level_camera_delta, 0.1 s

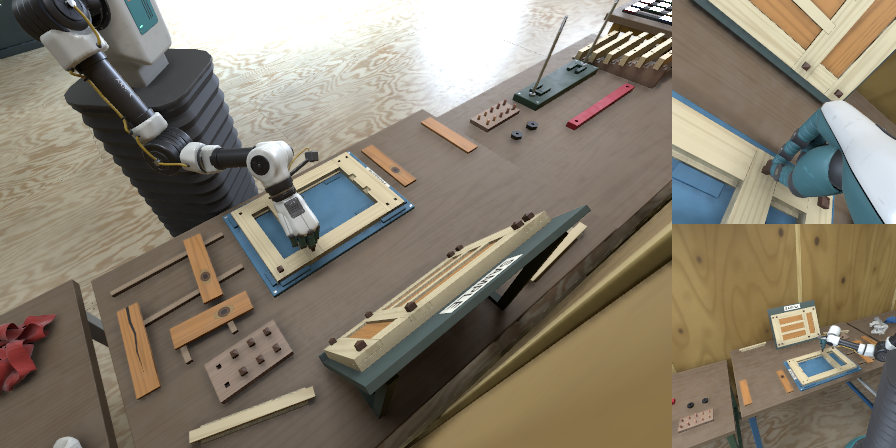R -104 671 472, 3 100 -4, 56 -5 -82, 0, tips 15 42 124, 17 52 125, 7 43 72, -10 40 64, -21 39 58. Base. Camera 1560, -5 79 61, 100 6 0

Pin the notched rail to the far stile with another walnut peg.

R499507499t502512495i503487495m500500497r500500497l501500499
